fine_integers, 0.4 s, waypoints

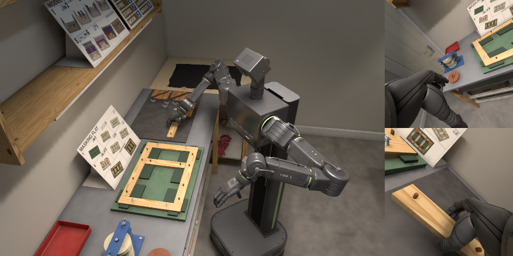R 264 -540 24, 0 1 -100, 77 -64 -1, 53, tips 12 6 104, 20 72 105, 5 72 105, -8 34 55, -18 33 50. L 421 331 284, 0 0 -100, -96 26 0, 81, tips 13 10 103, 18 -89 104, 3 -90 105, -11 -90 102, -24 -88 86. Base. Camera 896 991 1243, -36 -72 -60, -88 47 -3
26383,-53963,2394,-28353,-13387,-4,5313,1245,621,10427,2026,7184,10543,530,7203,10528,-811,3377,5525,-1805,3292,5006,42086,33053,28428,-19076,24958,22,8060,1263,1033,10330,1774,-8903,10426,338,-8953,10525,-1054,-9010,10210,-2367,-8788,8574,0,0,0

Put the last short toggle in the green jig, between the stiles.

26385,-53951,2376,-28356,-13389,1,4175,1245,1221,10427,2026,6684,10543,530,6703,10528,-812,3376,5533,-1789,3301,5007,42074,33063,28430,-19075,24957,27,8060,1263,1033,10330,1774,-8903,10426,338,-8953,10525,-1054,-9010,10210,-2367,-8788,8574,-5,-6,1
